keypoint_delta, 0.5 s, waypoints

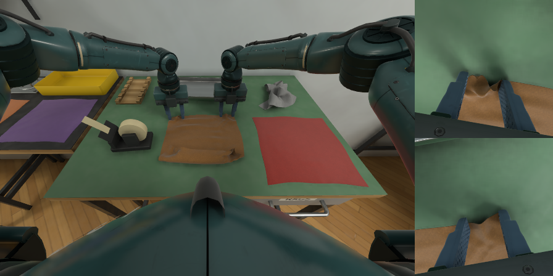R 79 394 463, 0 100 0, 100 0 2, 38. L -124 394 447, 0 100 1, 99 0 11, 40. Base. Head 0 50. Camera 1227, 0 76 64, 100 0 0

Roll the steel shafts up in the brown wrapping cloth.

R496505501511500499490500498 L504504501488500498512500500 B500500500 E501500
